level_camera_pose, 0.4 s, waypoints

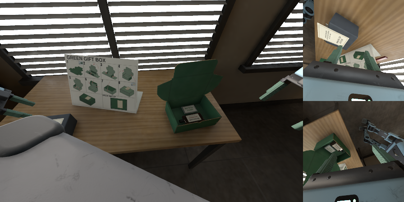R 397 269 205, -37 92 -11, 0 -12 -99, 110. L -546 386 296, 44 87 23, -46 0 89, 67. Base. Head 22 48. Camera 539, 0 74 67, 100 0 0
R599567301463592489500488401110 L363597324544587523454500589067 B500500500 E500500

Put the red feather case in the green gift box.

B485552465
